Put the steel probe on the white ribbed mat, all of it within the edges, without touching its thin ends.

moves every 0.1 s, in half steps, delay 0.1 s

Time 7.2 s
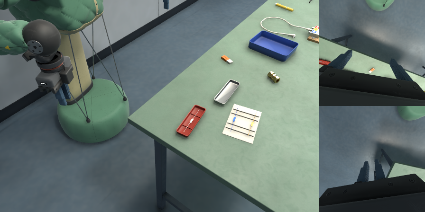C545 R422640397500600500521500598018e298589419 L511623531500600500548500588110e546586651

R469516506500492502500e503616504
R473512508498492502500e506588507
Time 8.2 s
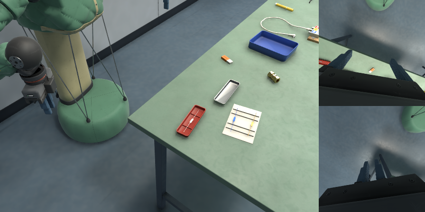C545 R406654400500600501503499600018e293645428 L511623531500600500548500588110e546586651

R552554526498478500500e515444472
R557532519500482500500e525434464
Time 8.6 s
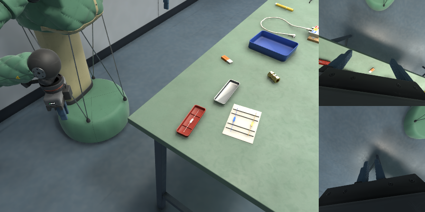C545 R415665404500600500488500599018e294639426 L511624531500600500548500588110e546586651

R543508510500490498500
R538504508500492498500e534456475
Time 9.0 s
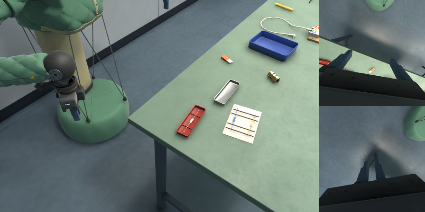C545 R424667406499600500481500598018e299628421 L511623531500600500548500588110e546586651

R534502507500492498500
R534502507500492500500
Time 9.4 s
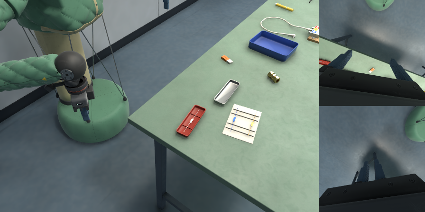C545 R432668406500600500475500597018e307634419 L511623531500600500548500588110e546586651

R580504512500480500500
R597504513500478500500
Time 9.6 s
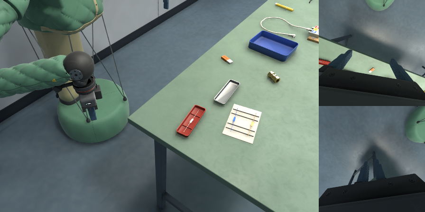C545 R439669407500600500469499595018e314641418 L511623531500600500548500588110e546586651

R605502513500476498500
R609500514498474498500
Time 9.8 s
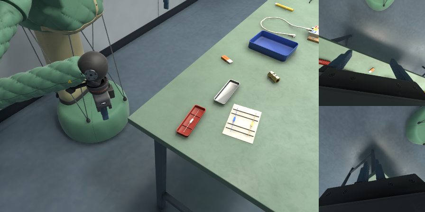C545 R450670408500600501461499592018e326649418 L511623531500600500548500588110e546586651

R609500512498474498500
R604498511500476500500e621520502
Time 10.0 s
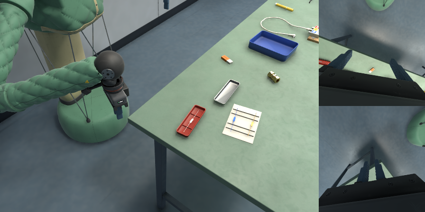C545 R462670410500600500452500588018e339655418 L511623531500600500548500588110e546586651

R602498512500476500500e613510503
R602496512498476498500
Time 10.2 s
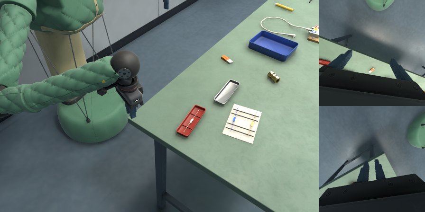C545 R473671410499600501445499583018e351657418 L511623531500600500548500588110e546586651

R606498511500476498500
R606498509500476498500
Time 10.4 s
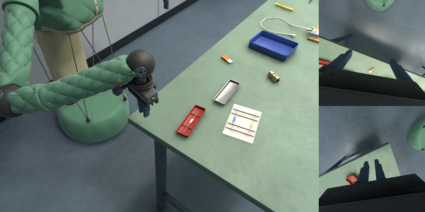C545 R484671412499600500437499578018e363657418 L511623531500600500548500588110e546586651

R608498510500476498500
R606498511498476498500
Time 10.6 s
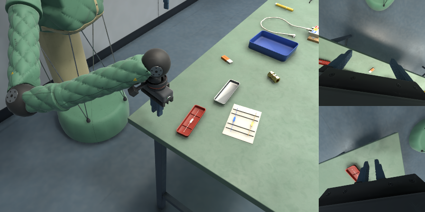C545 R496671412500600501431499572018e374658420 L511623531500600500548500588110e546586651

R606498509498474498500
R593500507500478498500
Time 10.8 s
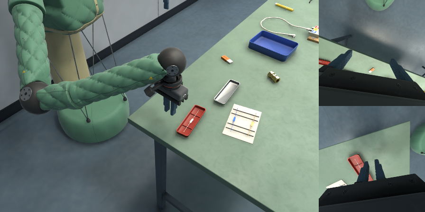C545 R507671413499600500424499565018e386657422 L511623531500600500548500588110e546586651

R579502506500482498500
R558506506500486498500
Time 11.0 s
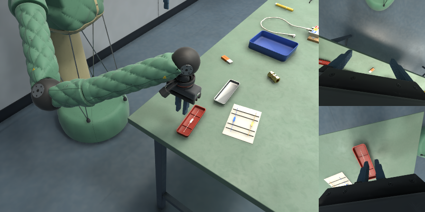C545 R517671414500600501420499559018e395655424 L511623531500600500548500588110e546586651

R540508504500490498500e545486511
R521508502498494500500e527480503
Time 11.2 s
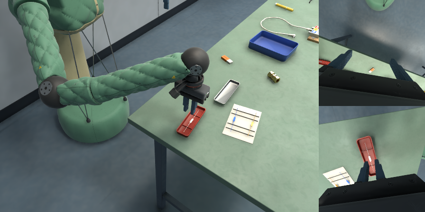C545 R523672414500600501417499555018e402654426 L511623531500600500548500588110e546586651

R508504500e514482499
R502502502500498498500e505484497
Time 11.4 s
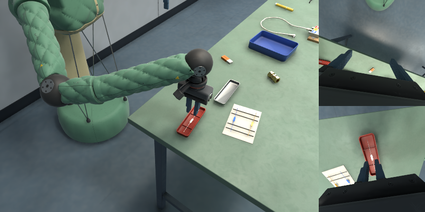C545 R525673414499600500416499553018e403652426 L511623531500600500548500588110e546586651

Re505486497
R498496502
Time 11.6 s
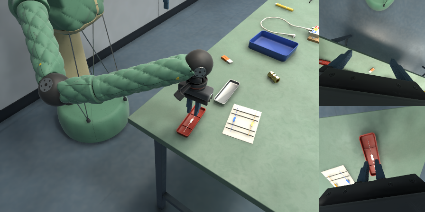C545 R525674414500600500415500553018e403650425 L511623531500600500548500588110e546586651

hold
hold
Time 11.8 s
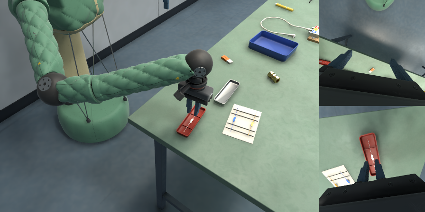C545 R525674414500600500415500553018e402649424 L511623531500600500548500588110e546586651

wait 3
R497494505
R497492505
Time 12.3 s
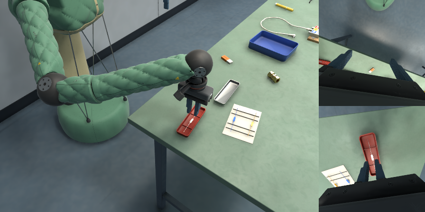C545 R525674414500600500415500553018e402649424 L511623531500600500548500588110e546586651

hold
hold
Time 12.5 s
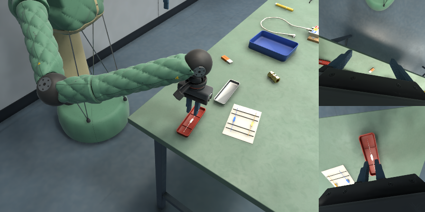C545 R525673415500600500415500553018e402649424 L511623531500600500548500588110e546586651

hold
R499510504
R499526506
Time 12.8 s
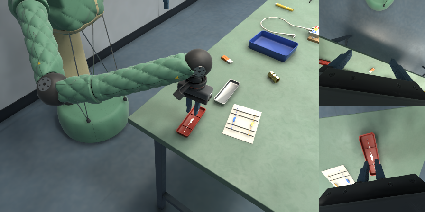C545 R525673415500600500415500553018e402649424 L511623531500600500548500588110e546586651

R499538506
R499536504
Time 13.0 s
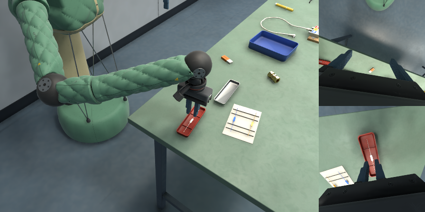C545 R525676415500600500415500553018e402650425 L511623531500600500548500588110e546586651

R499532504
R498524502
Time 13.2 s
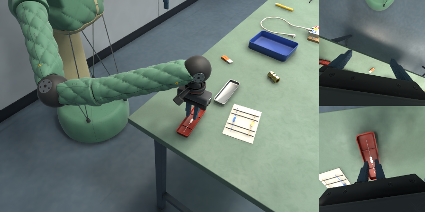C545 R525681415500600500415500553018e401652425 L511623531500600500548500588110e546586651

R498514502
R500506502
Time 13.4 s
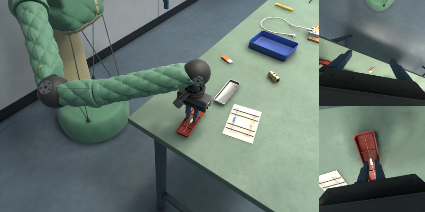C545 R525684415500600500415500553018e401653425 L511623531500600500548500588110e546586651

hold
R498498502
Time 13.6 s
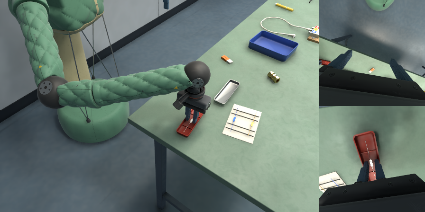C545 R525685415500600500415500553018e401654426 L511623531500600500548500588110e546586651

R498496502500500500489
hold
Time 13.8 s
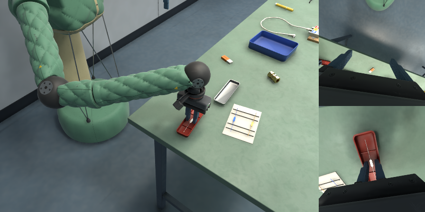C545 R525685415500600500415500553018e401654426 L511623531500600500548500588110e546586651

hold
hold
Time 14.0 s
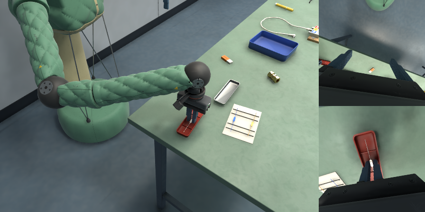C545 R525685415500600500415500553006e401654426 L511623531500600500548500588110e546586651

hold
R498496502
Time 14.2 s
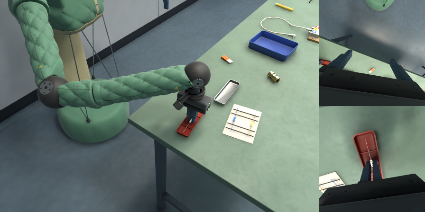C545 R525685415500600500415500553006e401654426 L511623531500600500548500588110e546586651

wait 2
R498482502
R500466502
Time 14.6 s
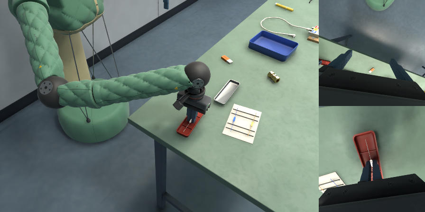C545 R525685415500600500415500553006e401654426 L511623531500600500548500588110e546586651

R509444502
R523434503500498500500
